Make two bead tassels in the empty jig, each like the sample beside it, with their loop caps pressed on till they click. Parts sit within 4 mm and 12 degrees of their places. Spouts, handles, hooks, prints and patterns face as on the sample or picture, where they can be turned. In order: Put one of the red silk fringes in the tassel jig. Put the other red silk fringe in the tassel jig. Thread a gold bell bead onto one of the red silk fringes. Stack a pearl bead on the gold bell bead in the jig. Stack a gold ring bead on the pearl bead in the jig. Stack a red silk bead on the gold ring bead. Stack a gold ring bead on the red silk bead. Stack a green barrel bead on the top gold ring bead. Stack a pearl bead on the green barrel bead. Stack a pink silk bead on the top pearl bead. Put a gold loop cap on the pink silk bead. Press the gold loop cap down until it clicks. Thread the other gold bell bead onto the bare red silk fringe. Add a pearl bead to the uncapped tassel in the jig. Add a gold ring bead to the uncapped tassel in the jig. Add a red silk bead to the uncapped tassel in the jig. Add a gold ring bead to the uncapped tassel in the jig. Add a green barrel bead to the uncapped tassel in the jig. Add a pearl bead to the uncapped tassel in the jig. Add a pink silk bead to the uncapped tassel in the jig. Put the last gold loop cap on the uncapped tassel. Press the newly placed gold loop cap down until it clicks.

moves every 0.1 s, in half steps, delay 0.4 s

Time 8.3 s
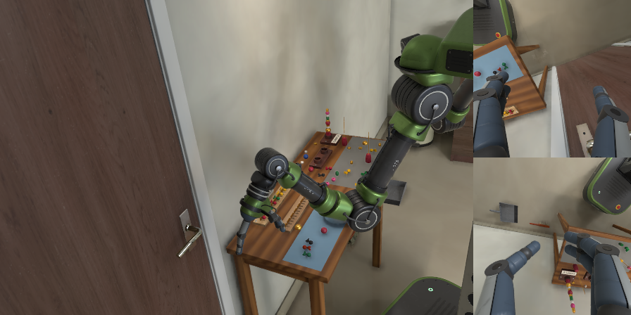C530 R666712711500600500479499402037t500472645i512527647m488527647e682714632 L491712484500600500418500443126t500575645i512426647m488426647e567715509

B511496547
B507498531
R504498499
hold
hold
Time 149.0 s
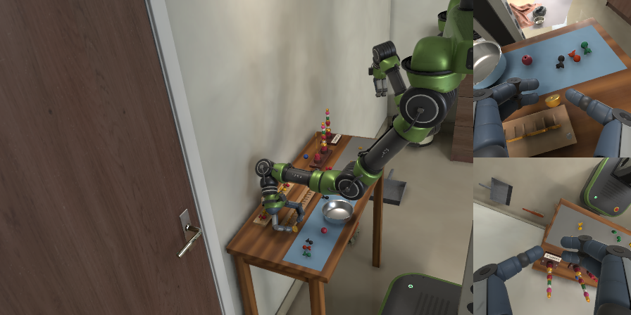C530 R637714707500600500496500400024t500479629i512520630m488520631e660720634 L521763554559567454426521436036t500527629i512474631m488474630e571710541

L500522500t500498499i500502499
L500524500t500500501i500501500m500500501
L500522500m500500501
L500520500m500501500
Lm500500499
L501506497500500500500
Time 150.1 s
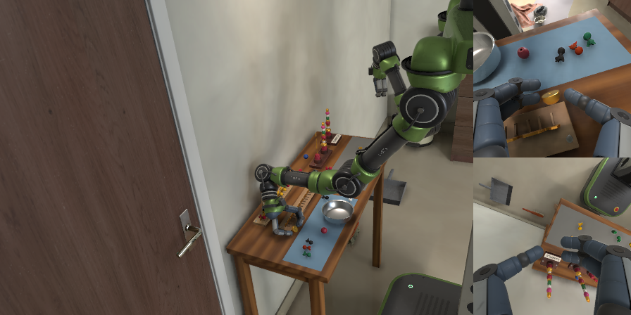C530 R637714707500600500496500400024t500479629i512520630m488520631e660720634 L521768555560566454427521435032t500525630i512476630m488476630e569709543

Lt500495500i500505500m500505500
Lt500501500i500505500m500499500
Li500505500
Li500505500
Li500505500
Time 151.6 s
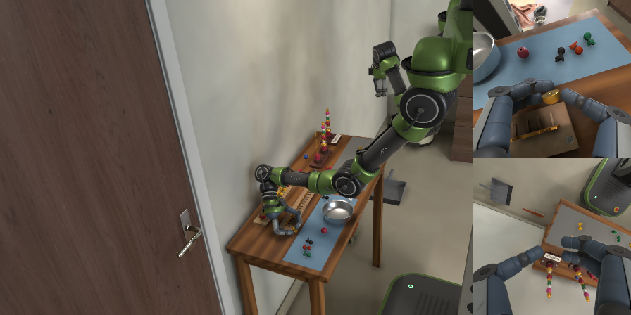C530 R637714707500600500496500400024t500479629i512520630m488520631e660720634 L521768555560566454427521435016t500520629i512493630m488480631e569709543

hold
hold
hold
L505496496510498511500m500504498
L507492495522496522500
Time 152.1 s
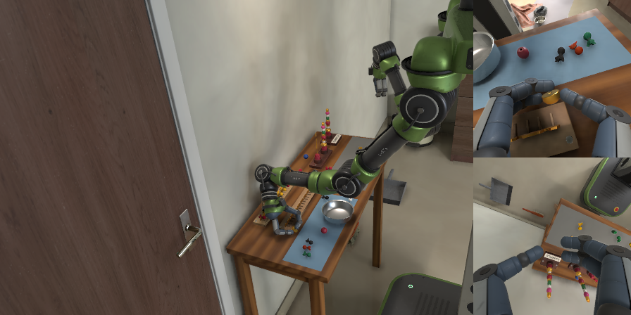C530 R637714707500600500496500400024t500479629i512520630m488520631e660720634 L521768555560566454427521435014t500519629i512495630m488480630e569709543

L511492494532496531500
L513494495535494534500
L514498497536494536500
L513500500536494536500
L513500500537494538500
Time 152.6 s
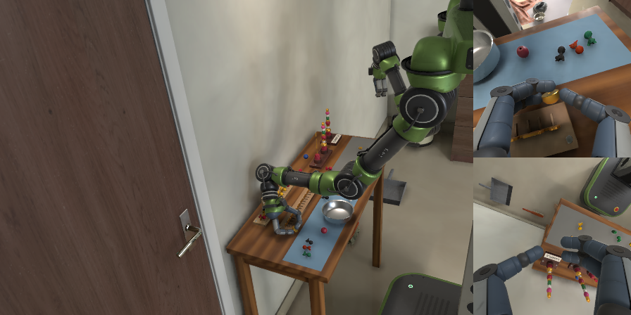C530 R637714707500600500496500400024t500479629i512520630m488520631e660720634 L521768555557570457426521436013t500518629i512496630m488480631e572711541

L513500500537496538500
L513500500539496537500
L513500500538496535500
L513502500538494535500
L511502500538494535500
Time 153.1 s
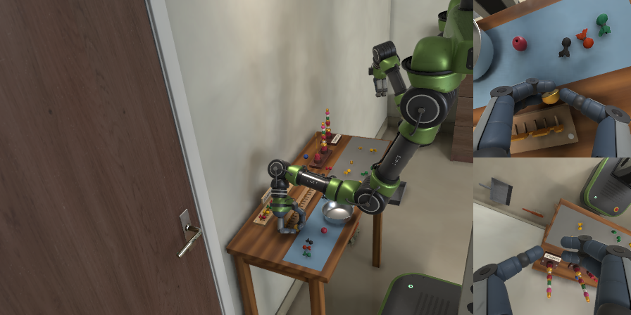C530 R637714707500600500496500400024t500479629i512520630m488520631e660720634 L522768555541588475424518437013t500518629i512496630m488480631e586720530

L511502500539494537500
L511500502539494537500
L513500502537494538500
L511500502537494538500
L511502500537494538500
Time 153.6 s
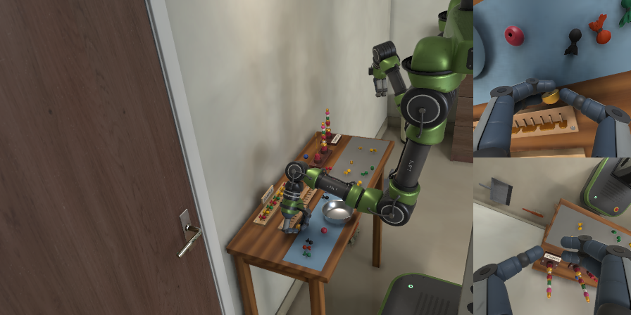C530 R637714707500600500496500400024t500479629i512520630m488520631e660720634 L524769556516599502422514439013t500518629i512496630m488480631e601725519

L511502500539494537500
L511502502539496537500
L511500502538496535500t500499499m500503499
L509500501528498526500t500499500m500501500
L506498500516498516500t500501500i500499500m500499500
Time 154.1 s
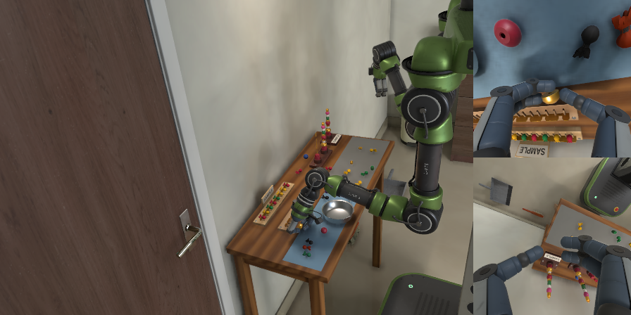C530 R637714707500600500496500400024t500479629i512520630m488520631e660720634 L525769557491596526422509438013t500518629i512496630m488480631e617726509

Lt500502500i500497500m500498500
Lt500504500i500496500m500497500
Lt500505500i500495500m500496500
Lt500508500i500482501m500492500
Lt500504500i500482501m500495500
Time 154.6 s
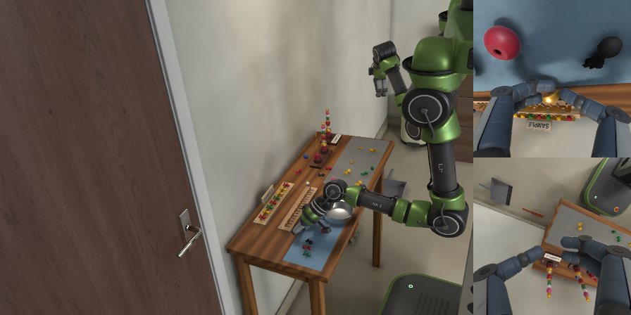C530 R637714707500600500496500400024t500479629i512520630m488520631e660720634 L527769558471585544422506438014t500519629i512496630m488480631e631723501

Lt500502500m500499500
hold
hold
hold
hold
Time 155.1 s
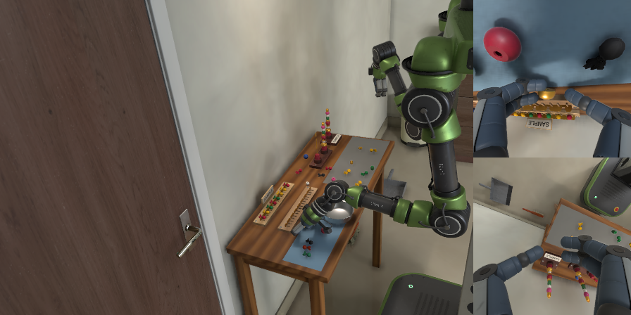C530 R637714707500600500496500400024t500479629i512520630m488520631e660720634 L527769558470584545422505438033t500527629i512481630m488473631e632723501

L501500502487500492500
L501502504473500484500
L502502506462502475500
L502502506458502472500
L503500508456502471500
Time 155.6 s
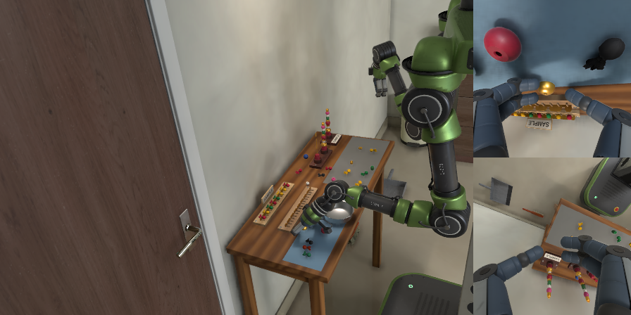C530 R637714707500600500496500400024t500479629i512520630m488520631e660720634 L527769558470584545422505438035t500527629i512475631m488474631e632723501

L505500507456500471500
L505498507454500472500
L505500507456500471500
L502500506467502478500t500497499i500502500m500502499
L501504502t500498500m500503500
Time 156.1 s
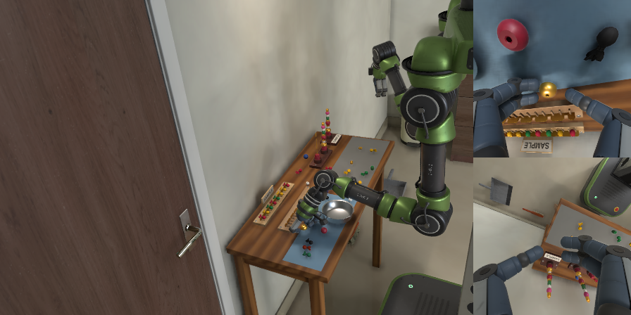C530 R637714707500600500496500400024t500479629i512520630m488520631e660720634 L527770559485596523422502438035t500527629i512475630m488474631e621725506

L502506499t500498499m500502499
L501506497t500500501i500500501m500501500
L501504497i500501500
Lt500500501
Lt500496500i500505499m500505500
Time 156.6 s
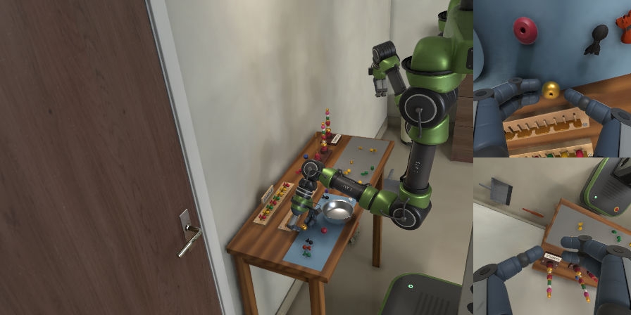C530 R637714707500600500496500400024t500479629i512520630m488520631e660720634 L528771560500600500422500438032t500525629i512476630m488476631e608725516

Li500505500
Lt500496500i500505500m500505500
Lt500496500i500505500m500505500
Lt500496501i500505500m500505500
Lt500496501i500505500m500505500
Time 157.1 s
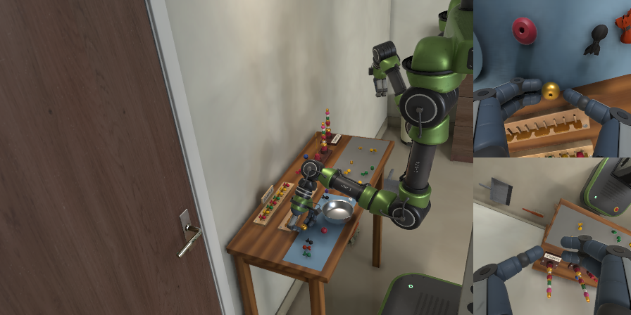C530 R637714707500600500496500400024t500479629i512520630m488520631e660720634 L528771560500600499422500438027t500523629i512479630m488478631e608725516

Lt500500501i500500499m500501500
Lt500498499i500501499m500501499
hold
Lt500497499i500503500m500503499
Li500503499
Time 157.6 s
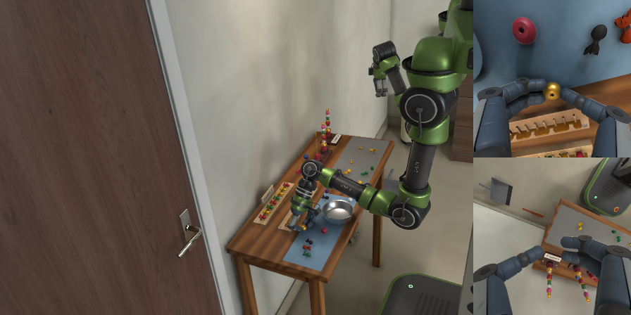C530 R637714707500600500496500400024t500479629i512520630m488520631e660720634 L528771560500600500422499438018t500519630i512484631m488484631e608725516

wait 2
L502490499
L503474501502500499500
L508454516502502499500
L513438538502506499500
L523430571500512500500
L531428599500518500500
L538430622500522500500
L541432634502524499500
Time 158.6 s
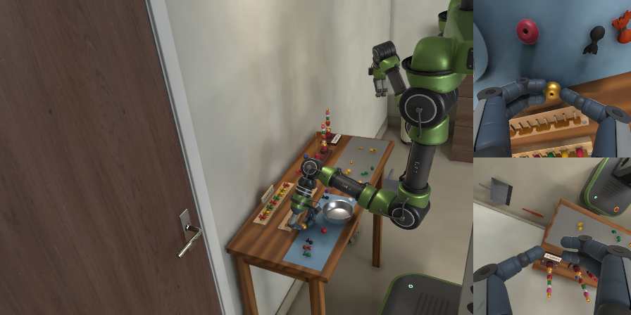C530 R637714707500600500496500400024t500479629i512520630m488520631e660720634 L528768560500600500422500438018t500519629i512484631m488484631e607725516

L544436637502524499500
L544438639502524499500
L544440639500524500500
L545440641500526500500
L545440641502526499500
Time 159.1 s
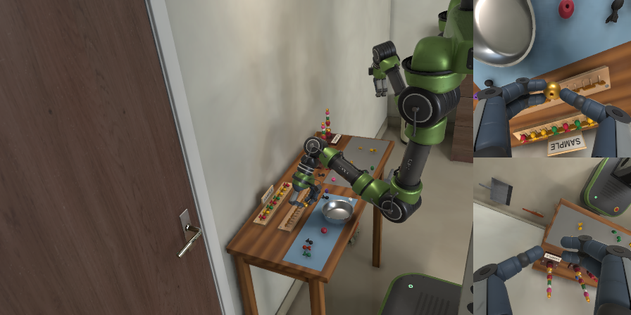C530 R637714707500600500496500400024t500479629i512520630m488520631e660720634 L533755579500600500415500447018t500519629i512484631m488484631e602724525

L544440639502526499500
L544440639502524499500
L544440639502524499500
L544440639502524499500
L543440640502524499500
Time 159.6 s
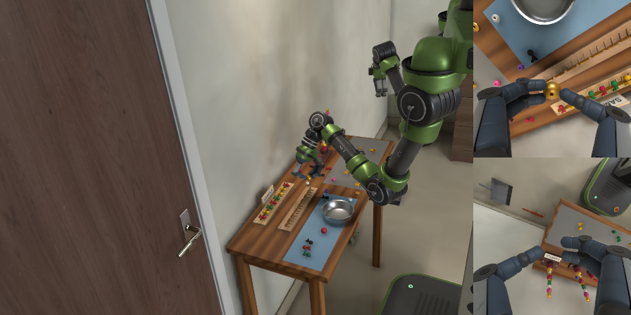C530 R637714707500600500496500400024t500479629i512520630m488520631e660720634 L541744606500600500408500462018t500519629i512484631m488484631e596719542

L543442640502524499500
L544442639502526499500
L544446637502526499500
L543450629502524499500
L536460610502520499500
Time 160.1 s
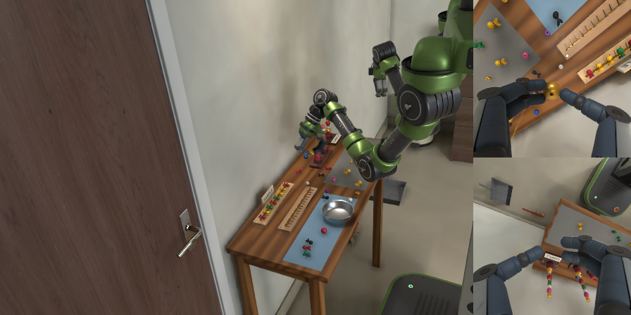C530 R637714707500600500496500400024t500479629i512520630m488520631e660720634 L549733633500600500403500477018t500519629i512484631m488484631e594709562

L527470584502514499500
L518482551503510501500
hold
L505496507
hold
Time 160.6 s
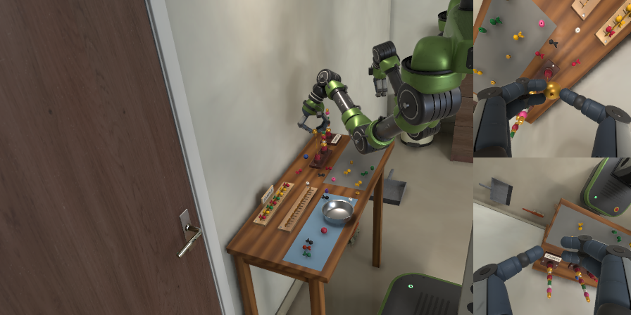C530 R637714707500600500496500400024t500479629i512520630m488520631e660720634 L556724657501600500400501492018t500519629i512484631m488484631e595693581

hold
hold
L499510496
L498522494
L497532492
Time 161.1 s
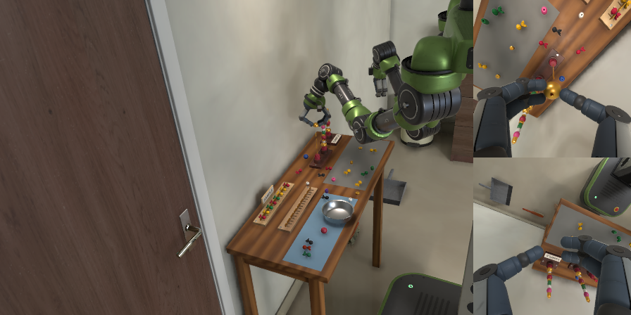C530 R637714707500600500496500400024t500479629i512520630m488520631e660720634 L559721666500600500400500497018t500519629i512484631m488484631e596688585

L497534491
L497530492
L498522494
L499516496500500500500
L501514497
L501520496
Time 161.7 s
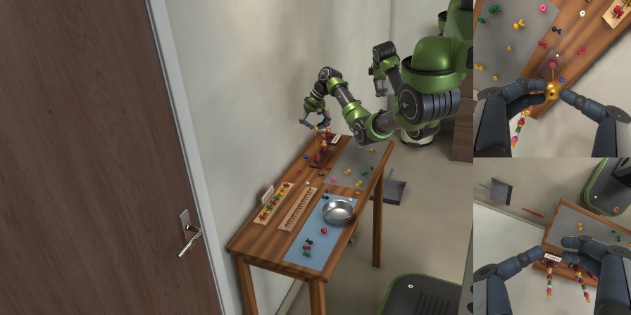C530 R637714707500600500496500400024t500479629i512520630m488520631e660720634 L558725666500600500400500497018t500519629i512484631m488484631e596689584

L501530497
L501550497
L501570497
L501586496
L501588496
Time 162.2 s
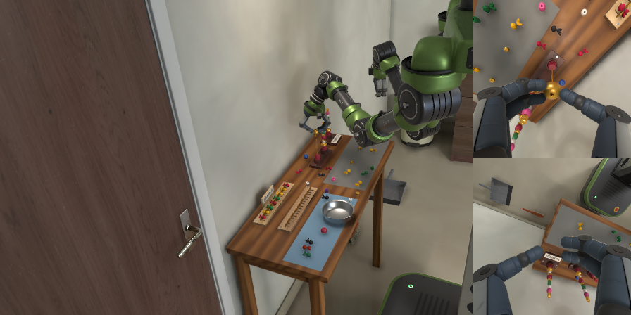C530 R637714707500600500496500400024t500479629i512520630m488520631e660720634 L558729666500600500400500497018t500519629i512484631m488484631e596690583

L501576496
L501556496t500498499i500501500m500502499
L501532497t500499500m500501500
Lt500501500i500499500m500499500
L501504497t500502500i500498500m500498500
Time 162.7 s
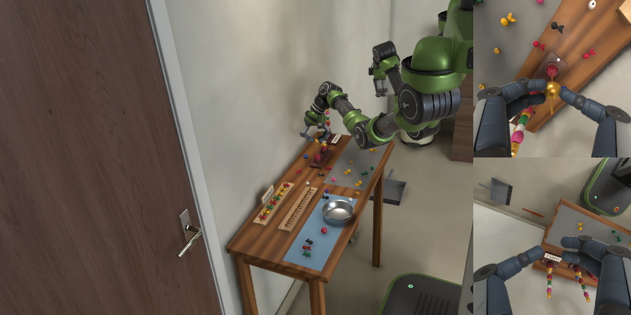C530 R637714707500600500496500400024t500479629i512520630m488520631e660720634 L558742666500600500400500497018t500519629i512484631m488484631e596692582

Lt500504500i500496500m500496500
Lt500506500i500493500m500492500
Lt500506500i500492499m500492499
hold
Li500497500
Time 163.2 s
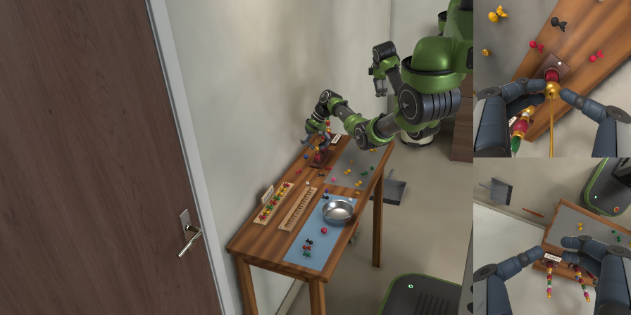C530 R637714707500600500496500400024t500479629i512520630m488520631e660720634 L558750666500600500400500497020t500520629i512483631m488483631e596692581

hold
hold
hold
L499486498
L499472498
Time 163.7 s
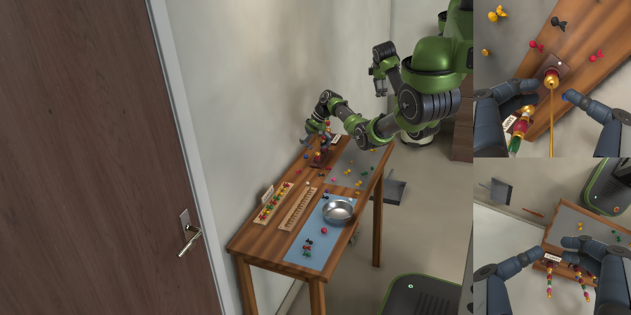C530 R637714707500600500496500400024t500479629i512520630m488520631e660720634 L558750666500600500400500497035t500527629i512475630m488474630e596692581

L499446498
L501424496
L501400496
L501388496t500496500i500504500m500504500
L500396494t500495500i500505500m500505500
L500416487t500495500i500505500m500505500
L496452470498504501500t500495500i500505500m500505500
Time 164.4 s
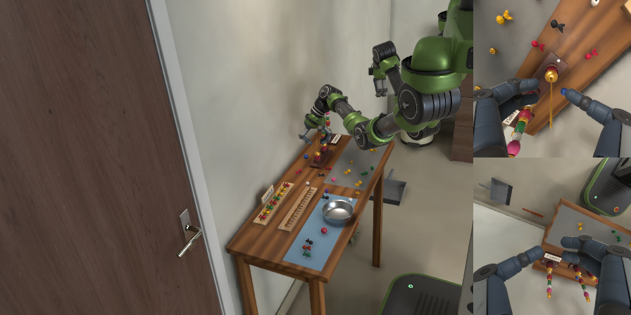C530 R637714707500600500496500400024t500479629i512520630m488520631e660720634 L558742666500600501400500497036t500527629i512474631m488474630e596692582

L488486449500508500500t500495500i500505500m500505500
L478526425500512500500t500499500i500501500m500501500
L469554405500514500500t500498499i500502499m500502499
L458576398500514500500t500498500i500502500m500502500
L451588396498516501500t500498499i500502499
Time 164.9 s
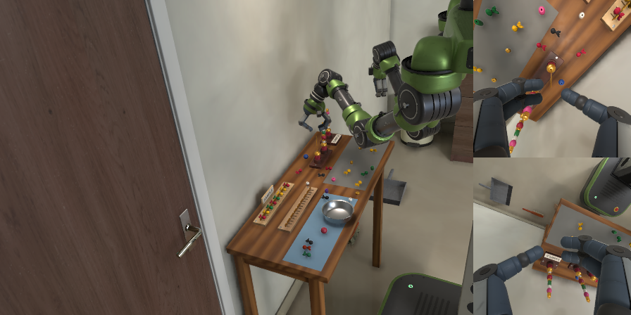C530 R637714707500600500496500400024t500479629i512520630m488520631e660720634 L558726664500600500400500498023t500520629i512481631m488480630e596691583

L446596400498516501500t500498499m500501500
L443600403498516501500t500500501i500501500m500501500
L445600409500514500500t500500501i500500501
L452598417500512500500
L465588436500510500500
